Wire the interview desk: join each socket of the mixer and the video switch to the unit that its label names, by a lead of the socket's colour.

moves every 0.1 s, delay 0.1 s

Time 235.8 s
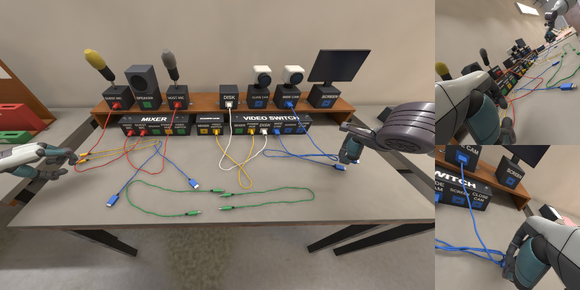C545 R616602335502600498554500584000t524553633i527570635m509555579e674537223 L373604324539587531433550446009t524463633i526421636m508446593e330539189 E500545

R509505498501473500500t501508495
R507505500501473501500e500505472 Le499500500
R505505502501474501500e499504479
R502504505501474501500e499503488
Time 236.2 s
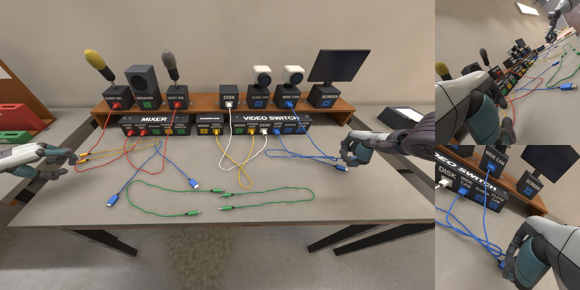C545 R620604334504600500520500598000t524553633i527570635m509555579e674538211 L373604324539587531433550446009t524463633i526421636m508446593e330539190 E500545

R500503508501473500500e499501495
R497503512501473500500
R495503514501474501500
R493503516501474501500
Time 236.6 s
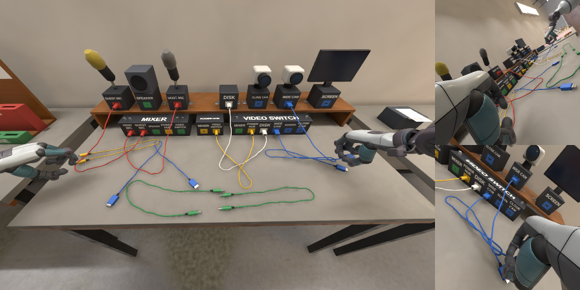C545 R620605337504600502484499599000t524553633i527570635m509555579e674539209 L373604324539587531433550446009t524463633i526421636m508446593e330539190 E500545

R493503516501474500500
R493502516501474500500
R493503516500474500500
R492503517500474501500
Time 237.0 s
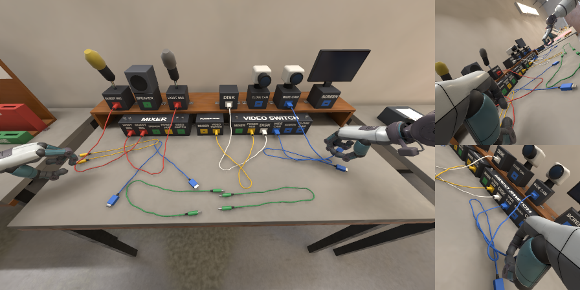C545 R617606343502600504450498586000t524553633i527570635m509555579e674538216 L373604324539587531433550446009t524463633i526421636m508446593e330539190 E500545

R490503517501473501500
R487503518501473500500
R483503519501474500500
R478504521501474500500e491495546
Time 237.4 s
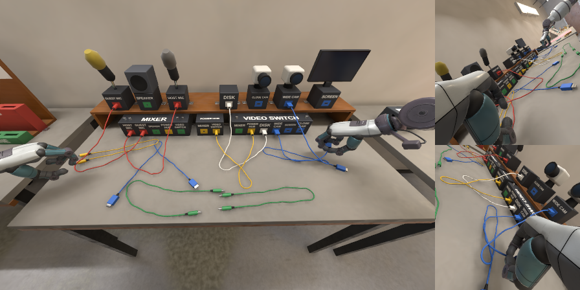C545 R613608350500600505422497562000t524553633i527570635m509555579e673537229 L373604324539587531432550446009t524463633i526421636m508446593e330539190 E500545

R474504523501474501500
R468504525501475501500
R464504526501477501500
R462501525502484501500
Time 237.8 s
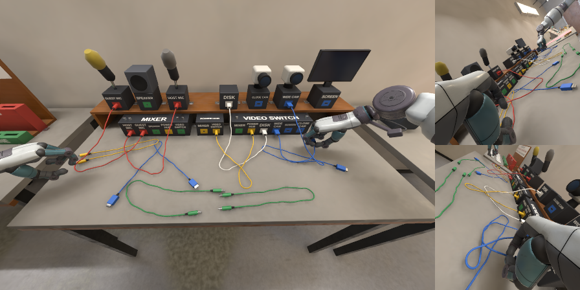C545 R602609359497600506405495531000t524553633i527570635m509555579e668536249 L373604324539587531432550446009t524463633i526421636m508446593e330539190 E500545

R465499524e484498537
R476503521501498500500e487499528
R488506518e490500520
R497507511e495502509
